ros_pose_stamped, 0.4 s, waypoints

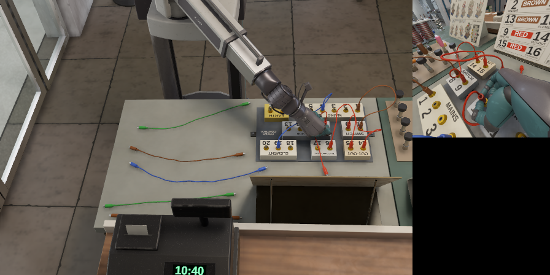R 450 574 40, -50 49 -71, 82 53 -21, 0, tips 17 33 104, 19 58 104, 6 36 86, -9 31 79, -18 32 70. Base. Camera 1724 432 1484, -63 -15 -76, -13 99 -9
pose: {position: {x: 0.4498, y: 0.5744, z: 0.0401}, orientation: {x: -0.475, y: -0.794, z: -0.086, w: 0.369}}
gripper: {position: 0.0000}
thumb: {thumb_x: 0.0174, thumb_y: 0.0327, thumb_z: 0.1044}
index: {index_x: 0.0189, index_y: 0.0576, index_z: 0.1041}
middle: {middle_x: 0.0058, middle_y: 0.0357, middle_z: 0.0863}
ring: {ring_x: -0.0090, ring_y: 0.0314, ring_z: 0.0788}
little: {little_x: -0.0179, little_y: 0.0320, little_z: 0.0704}
base: {forward: 0.0000, left: 0.0000, turn_left: 0.000}

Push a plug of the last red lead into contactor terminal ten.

pose: {position: {x: 0.4492, y: 0.5739, z: 0.0399}, orientation: {x: -0.478, y: -0.791, z: -0.088, w: 0.372}}
thumb: {thumb_x: 0.0206, thumb_y: 0.0560, thumb_z: 0.0885}
index: {index_x: 0.0240, index_y: 0.0366, index_z: 0.0852}
middle: {middle_x: 0.0068, middle_y: 0.0342, middle_z: 0.0828}
ring: {ring_x: -0.0090, ring_y: 0.0304, ring_z: 0.0748}
little: {little_x: -0.0163, little_y: 0.0310, little_z: 0.0659}
base: {forward: 0.0001, left: -0.0002, turn_left: 0.000}
